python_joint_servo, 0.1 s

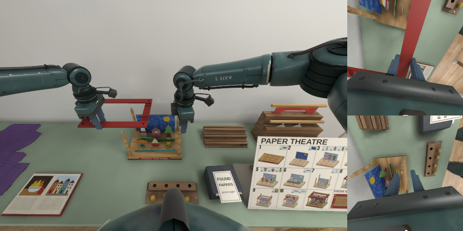R joints 104 15 -112 86 -75 73 -32, 483 -35 240, 1 0 -100, -99 -14 -1, 30. L joints 107 51 -117 91 100 -77 -53, 500 300 243, 0 1 -100, -100 -1 0, 29. Torso joints 470. Base. Head 0 41. Camera 113 0 626, 75 0 -66, 0 -100 0
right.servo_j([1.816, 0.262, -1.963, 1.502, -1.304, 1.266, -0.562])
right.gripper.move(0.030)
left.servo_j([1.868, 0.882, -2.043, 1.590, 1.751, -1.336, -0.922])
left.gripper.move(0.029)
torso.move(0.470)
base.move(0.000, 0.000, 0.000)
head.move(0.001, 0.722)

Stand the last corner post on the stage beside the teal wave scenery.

right.servo_j([1.827, 0.309, -1.954, 1.579, -1.322, 1.269, -0.695])
left.servo_j([1.868, 0.771, -2.044, 1.583, 1.779, -1.312, -0.830])
left.gripper.move(0.000)
